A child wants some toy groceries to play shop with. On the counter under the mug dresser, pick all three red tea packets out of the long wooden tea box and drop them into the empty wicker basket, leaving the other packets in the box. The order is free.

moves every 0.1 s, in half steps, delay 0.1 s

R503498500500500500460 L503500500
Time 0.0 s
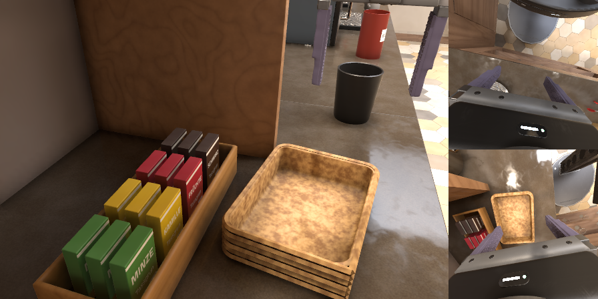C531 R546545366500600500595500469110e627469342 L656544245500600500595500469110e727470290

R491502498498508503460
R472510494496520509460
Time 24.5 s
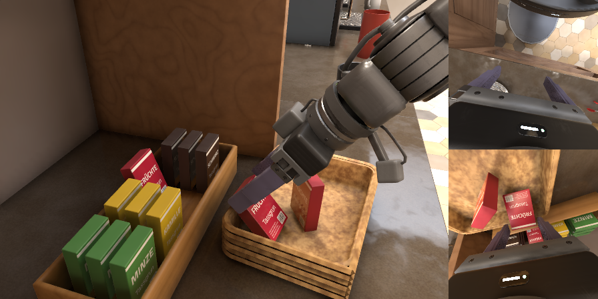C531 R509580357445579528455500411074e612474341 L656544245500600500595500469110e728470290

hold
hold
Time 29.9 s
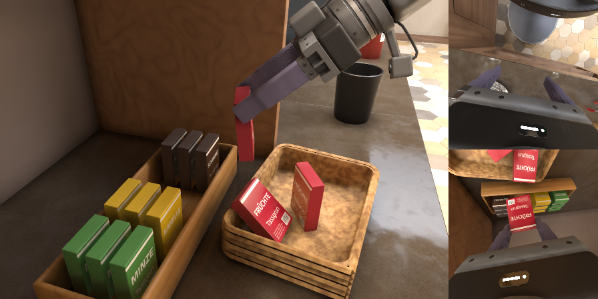C531 R511550365423564502497499400061e638469349 L656544245501600500595499469110e727470290

R605504513500472507500
R605506513501476506500
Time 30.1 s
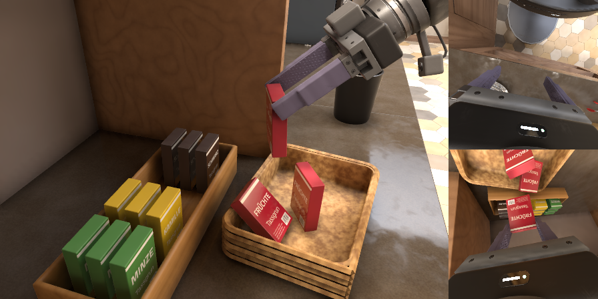C531 R522550367421561493508499400061e651472359 L656544245501600500595499469110e727470290

R605504513501478506500
R587522510500484503500
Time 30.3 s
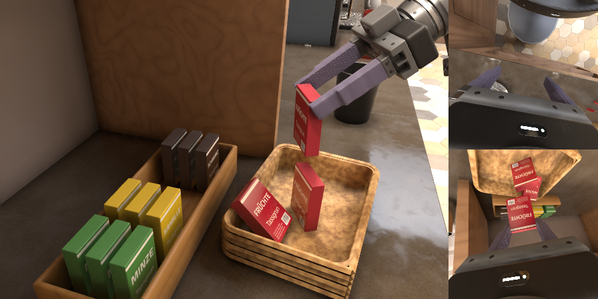C531 R534551368420559487516499401061e664476364 L656544245501600500595499469110e727470290

R562548507502490501500
R533556502
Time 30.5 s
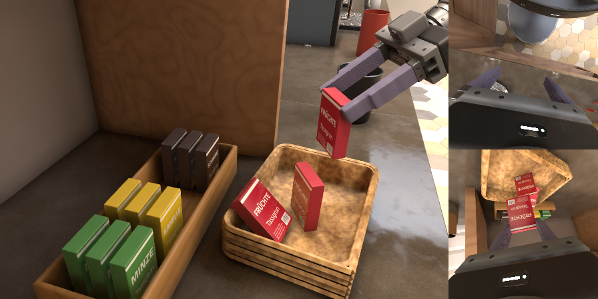C531 R541556369420558484519500402061e671480368 L656544245501600500595500469110e727470290

R507548500
R498530499
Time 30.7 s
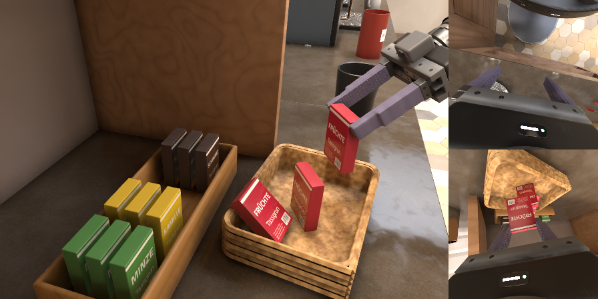C531 R542562369420558484520500402061e671483372 L656544245500600500595500469110e727470290

R498512499
hold
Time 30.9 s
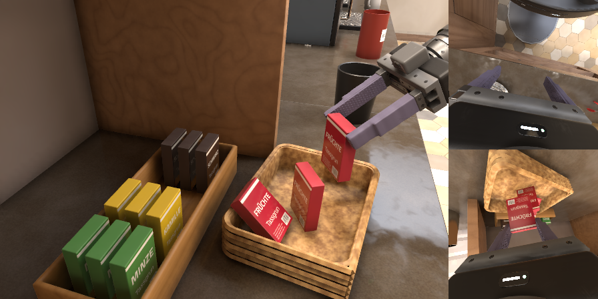C531 R542563369421559484520500402061e670483374 L656544245500600500595500469110e727470290

hold
hold
